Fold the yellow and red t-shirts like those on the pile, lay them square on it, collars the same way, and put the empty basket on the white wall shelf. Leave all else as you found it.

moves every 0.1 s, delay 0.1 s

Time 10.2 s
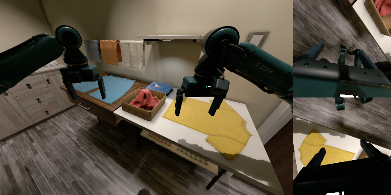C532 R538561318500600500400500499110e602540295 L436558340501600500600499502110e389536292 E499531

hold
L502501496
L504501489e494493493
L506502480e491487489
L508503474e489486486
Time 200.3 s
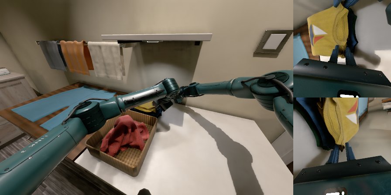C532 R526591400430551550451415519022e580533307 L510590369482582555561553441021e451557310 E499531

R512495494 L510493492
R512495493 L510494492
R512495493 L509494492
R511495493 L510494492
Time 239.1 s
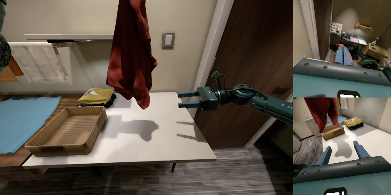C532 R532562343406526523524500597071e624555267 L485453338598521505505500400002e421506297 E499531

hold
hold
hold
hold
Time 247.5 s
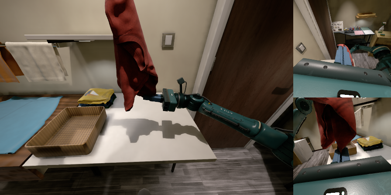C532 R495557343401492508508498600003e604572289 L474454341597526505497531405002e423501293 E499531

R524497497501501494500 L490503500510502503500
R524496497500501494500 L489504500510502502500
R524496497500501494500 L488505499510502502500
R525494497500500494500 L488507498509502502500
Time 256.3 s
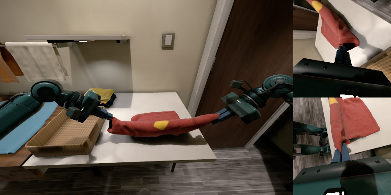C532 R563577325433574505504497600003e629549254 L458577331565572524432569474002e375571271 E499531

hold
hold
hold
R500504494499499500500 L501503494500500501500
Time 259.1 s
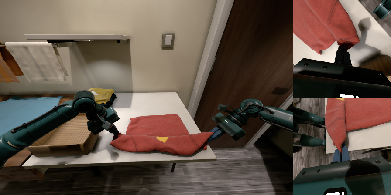C532 R566604324434574487489508599003e627553260 L461601331529594517419534452002e385575282 E499531

R499500520 L500500525499494502500
R499499516501499500500 L500500519500495502500
R499500511500499500500 L499500514500497501500
L499500508
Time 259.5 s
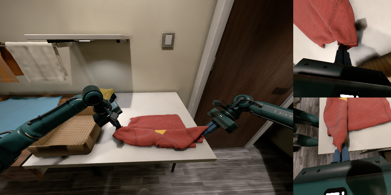C532 R566604332434574486488507599003e624554267 L461601341525595518422531445002e390574288 E499531

R500500502 L500500503500499500500
hold
hold
hold
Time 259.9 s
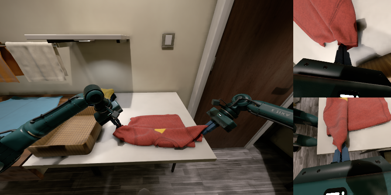C532 R565604333434574486488508599003e623554269 L461601342525595518423531444002e391574289 E499531

hold
R500500500500500500515 L500500500500500500514
R500500500500500500507 L499500500500500500508
hold
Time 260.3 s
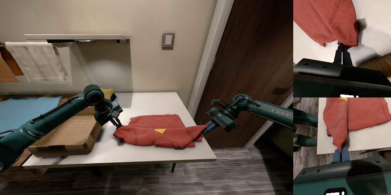C532 R565604333434574486488507599003e623554269 L461601342525595518423531444009e391574289 E499531

L500500500
hold
hold
hold
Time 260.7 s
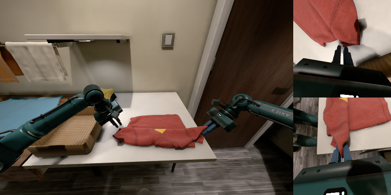C532 R565604333434574486488507599010e623554269 L461601342525595518423531444010e391574289 E499531

hold
hold
hold
hold
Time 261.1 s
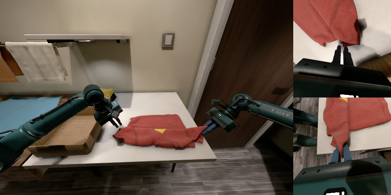C532 R565604333434574486488507599010e623554269 L461601342525595518423531444010e391574289 E499531

hold
hold
hold
hold
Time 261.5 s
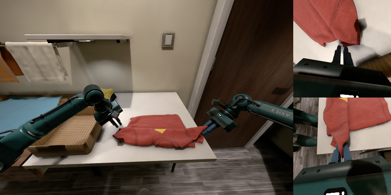C532 R565604333434574486488507599010e623554269 L461601342525595518423531444010e391574289 E499531

hold
hold
hold
hold
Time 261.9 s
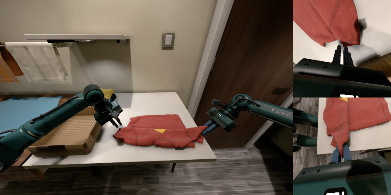C532 R565604333434574486488507599010e623554269 L461601342525595518423531444010e391574289 E499531

hold
hold
hold
hold
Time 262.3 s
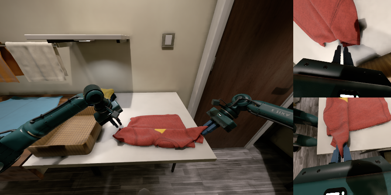C532 R565604333434574486488507599010e623554269 L461601342525595518423531444010e391574289 E499531

hold
hold
hold
hold
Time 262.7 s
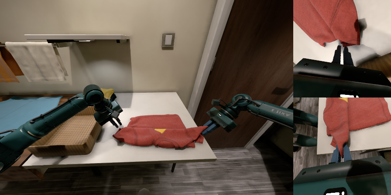C532 R565604333434574486488507599010e623554269 L461601342525595518423531444010e391574289 E499531

hold
hold
hold
hold
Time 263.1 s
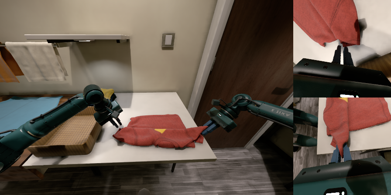C532 R565604333434574486488507599010e623554269 L461601342525595518423531444010e391574289 E499531

hold
hold
hold
hold
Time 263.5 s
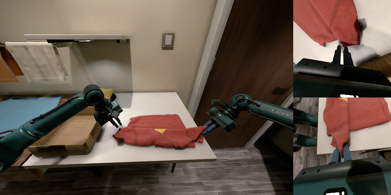C532 R565604333434574486488507599010e623554269 L461601342525595518423531444010e391574289 E499531

hold
hold
hold
hold
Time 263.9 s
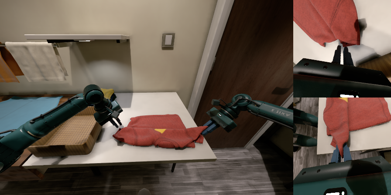C532 R565604333434574486488507599010e623554269 L461601342525595518423531444010e391574289 E499531

hold
hold
hold
hold
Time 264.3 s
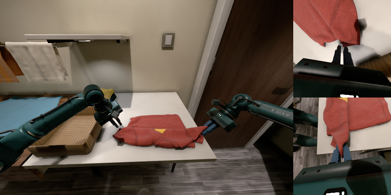C532 R565604333434574486488507599010e623554269 L461601342525595518423531444010e391574289 E499531

hold
hold
hold
hold
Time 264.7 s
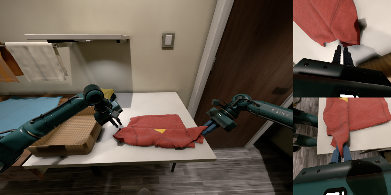C532 R565604333434574486488507599010e623554269 L461601342525595518423531444010e391574289 E499531

hold
hold
hold
R501500500500500500513 L500500500500500500513
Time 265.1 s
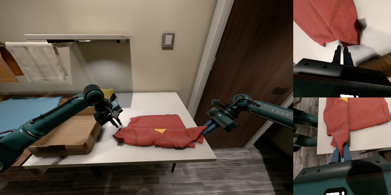C532 R565604333434574486488507599010e623554269 L461601342525595518423531444010e391574289 E499531

R501499500 L500499500
R502497501500500500516 L499498500500500500512
R505494501 L499496499
R509490502500500500519 L498494499500500500503
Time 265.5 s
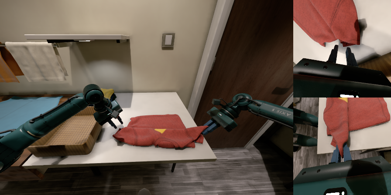C532 R566603333434574486488507599010e623554269 L460600342525595518423531444026e391574289 E499531

R512487503 L498492498
R514485503500500500511 L498491498
R513486503 L498492499
R511488502 L498494499
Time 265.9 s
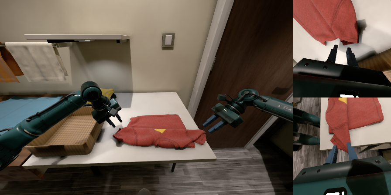C532 R571597334434574486488507599030e623552268 L460597341525595518423531444029e390573289 E499531

L499497499
R502498501 L500499500500500500504
hold
L500500500500500500497
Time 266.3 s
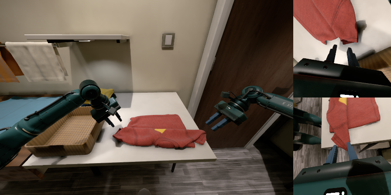C532 R573595335434574486488507599030e624552268 L459596341525595518423531444033e390572289 E499531

hold
hold
hold
R500499500 L500499500
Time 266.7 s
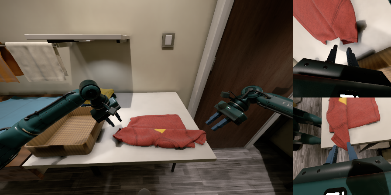C532 R573595335434574486488507599030e624552268 L459596341525595518423531444030e390572289 E499531

R500494500e500494500 L500494500e500494500
R500488500e500487500 L500488500e500488500
R500482500e500481500 L500482500e500482500
R500478500e500480500 L500478500e501479501
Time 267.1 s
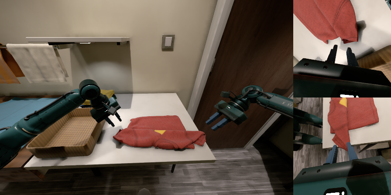C532 R573595335434574486488507599030e624552268 L459595341525595518423531444030e390573289 E499531

R500474500e500478500 L500474500e501477502
R500477499e500479500 L500476500e501479501
R500479499e500479500 L500479500e500479500
R500480500e500479500 L500480500e500479500
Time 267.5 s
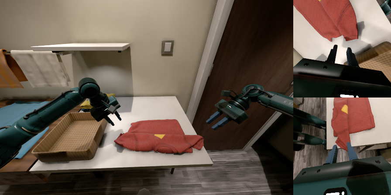C532 R573593334434574486488508599030e624552268 L459594341525595518423531444030e390572289 E499531

R500481500e500480500 L500481500e500480500
R500480501e500480500 L500480500e500480500
R500479500e500480500 L500479500e500480500
R500480500e500480500 L500480500e500480500
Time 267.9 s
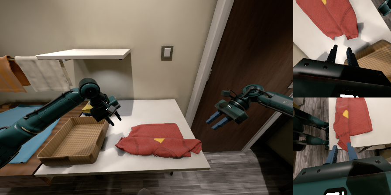C532 R573593335434574486488507599030e624552268 L459594341525595518423531444030e390572289 E499531

R500480500e500480500 L501480500e500480500
R500480500e500480500 L500481500e500480500
R500481500e500480500 L500480500e500480500
R500481500e500480500 L500480500e500480500
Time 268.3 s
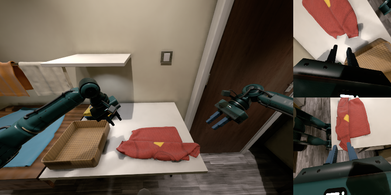C532 R573593334434574486488507599030e624552268 L459594341525595518423531444030e390572289 E499531

R500481500e500480500 L500481500e500480500
R500480500e500481500 L500481500e500481500
R500481500e500482500 L500482500e500481500
R500485500e500482500 L500485500e500482499
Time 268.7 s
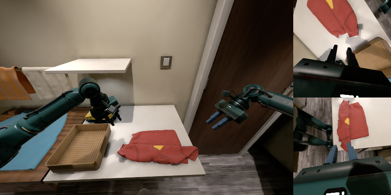C532 R573593334434574486488507599030e624552268 L459594341525595518423531444030e390572289 E499531

R500491500e500486500 L500491500e500487498
hold
hold
hold
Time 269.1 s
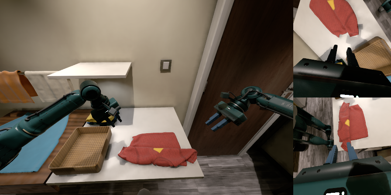C532 R573596335434574486488507599030e624552268 L459596341525595518423531444030e390572289 E499531

hold
hold
B502497500
B504491500
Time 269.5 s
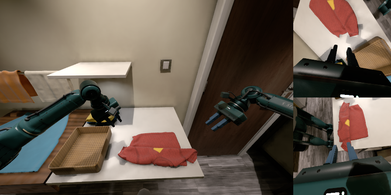C532 R573595335434574486488507599030e624552268 L459596341525595518423531444030e390572289 E499531

B508483500
B510476500
B513471500
B514468500
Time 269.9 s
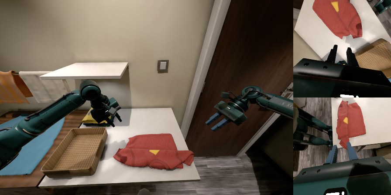C532 R573595334434574486488507599030e622552267 L459596341525595518423531444030e388572288 E499531

B515466499
B514467499
B512471500
B510476500
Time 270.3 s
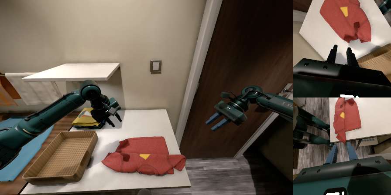C532 R573595334434574486488507599030e622552267 L459596341525595518423531444030e388572288 E499531

B507483500
B504490500
hold
hold
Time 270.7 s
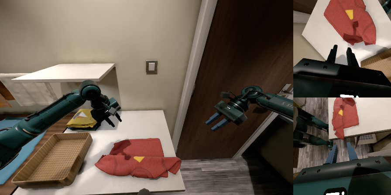C532 R573595334434574486488507599030e623552268 L459596341525595518423531444030e389572289 E499531

hold
hold
hold
hold
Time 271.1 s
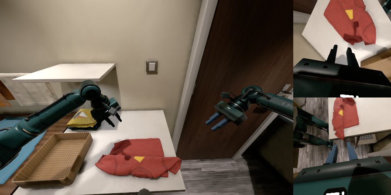C532 R573595334434574486488507599030e624552268 L459596341525595518423531444030e390572289 E499531

hold
R493503503500500498500 L499504500499496501500
R485506505501500496500 L498507501498492501500
R478508508502501494500 L497512502497489501500
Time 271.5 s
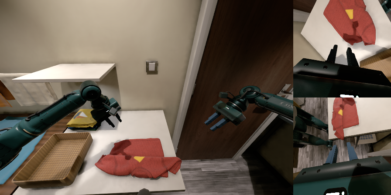C532 R571596335435575486488508599030e623552269 L459597341524595518425530441030e390572289 E499531

R474510509502501492500 L496514502497486502500
R473513510501501492500 L496516502497485502500
R473514510501501492500 L496516502496485502500
R473515509502501492500 L496517502496485502500
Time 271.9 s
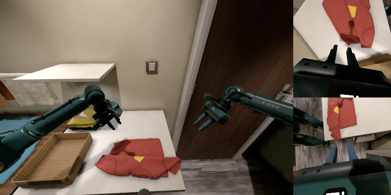C532 R561601339444582489490507599030e620553275 L457603342518597518438525426030e391574289 E499531

R473516509502501492500 L496518502497485503500
R474518509502501492500 L496518502497484503500
R475518509502501492500 L496518502496485502500
R475518509502501492500 L496519502496485502500
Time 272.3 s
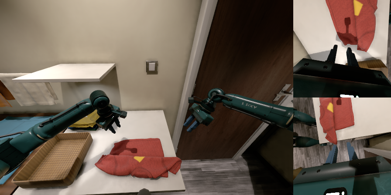C532 R550608343454588491492506600030e615554283 L456611343510598516455519412030e393577289 E499531

R475519509502501492500e481499521 L496520502496485502500
R475520509502501492500 L497520503497485502500
R476520509502501492500 L496520503497485502500
R476521508502501492500 L496521502497485502500
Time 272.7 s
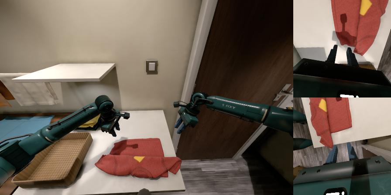C532 R539616347465593494494504600030e607554292 L454619344504599512475513404030e395580289 E499531

R476522508502501492503 L497521502496485502503
R476523508502501492500 L497521503496485503500
R477524508501501492497 L497522503496485503500
R478526508501501492500 L496523503497485502496
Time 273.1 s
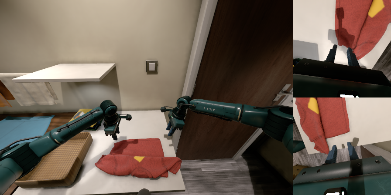C532 R529626351476597497496502600033e596556300 L453628345498600506497506400033e399583290 E499531

R478527508502501492500 L497524503497485502500
R479526507502501492500 L497523503497486502500
R481525506502501493500 L498522502497487502500
R485521505502500494500 L498518502497489502500
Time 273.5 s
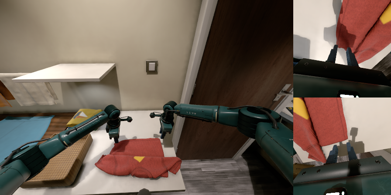C532 R520637354488599498498501600029e582560306 L451638347495600501518502402029e403587290 E499531

R490516503501500496500 L498513501498493501500
R495508502 L499506501500496500500
L500502500
L500500500500500500500
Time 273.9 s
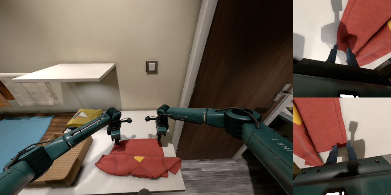C532 R516643355493600499498500600029e574564309 L451643347494600498528500404029e406589290 E499531

hold
R500500500
hold
R500503500 L500503500
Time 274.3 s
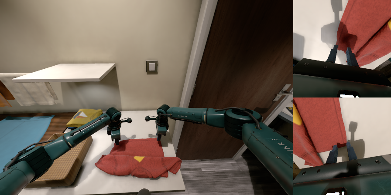C532 R516642355493600500498500600029e574563309 L451643347494600498528500404029e406589290 E499531

R500506500 L500506500
R500510500 L499510500
R501511500 L499511501
R501512499 L499512501
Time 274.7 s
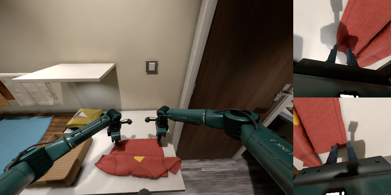C532 R516645356493600500498500600029e573565309 L450646347494600498528500404029e406590290 E499531

R501512499 L499511501
R500512500 L499511500
R500510501 L499510500
R500508500 L499509500500500500497
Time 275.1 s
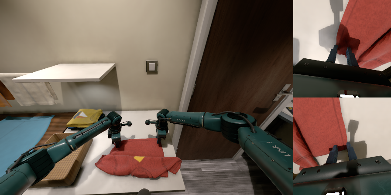C532 R517650355493600500498500600029e572568308 L450650348494600498528500404029e407591289 E499531

R501506500 L500506501
L500504500
hold
hold
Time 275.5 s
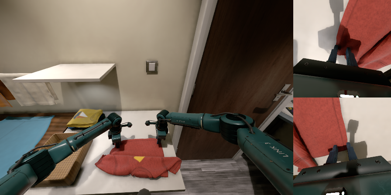C531 R517652356493600500498500600029e571569308 L450652348494600498528500404026e407592290 E499531

hold
L499503500500500500505
hold
hold
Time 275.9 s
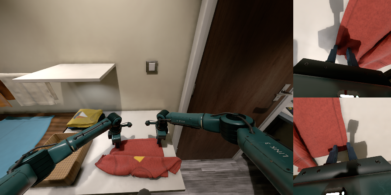C531 R517651356493600500498500600029e571569308 L450652348494600498527500404031e407592290 E499531

L500503500500500501497
hold
hold
hold
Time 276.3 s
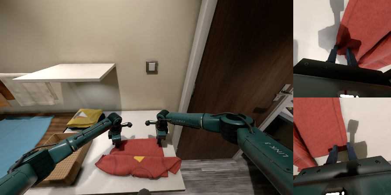C531 R517651356493600500498500600029e571569308 L450652348493600499527500404028e407592290 E499531

R501504500500500499493 L499503500500500500494
hold
R500504500500500500500
hold
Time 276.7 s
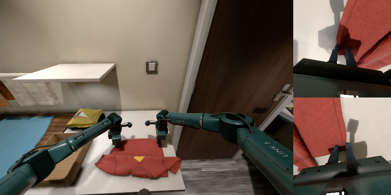C531 R517651356493600500498500600022e571569308 L450652348493600499527500404023e407592290 E499531

R501504500500500500494 L499503500500500500494
hold
hold
hold
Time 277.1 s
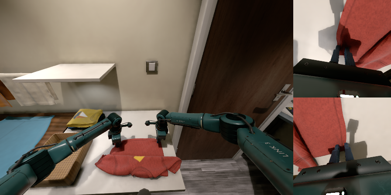C531 R517651356493600500498500600017e571569308 L450652348494600499527500404017e407592290 E499531

R501504500500500500494 L499503501499499500494
hold
hold
hold
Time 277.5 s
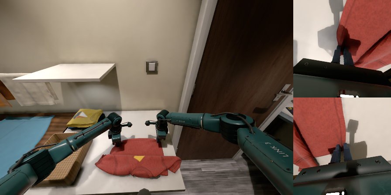C531 R517651356493600500498500600011e571569308 L450652348494600498528500404012e407592290 E499531

R500504500500500500497 L499503500500500500496
R500504500500500500504
L499503500
R501504500499500500514 L499503500500500501500
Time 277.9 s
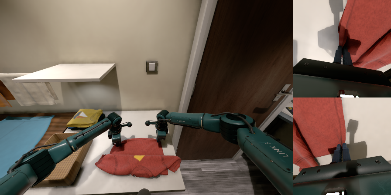C531 R517651356493600500498499600006e571569308 L450652348494600498528500404006e407592290 E499531

R501504500499500500495
hold
hold
hold
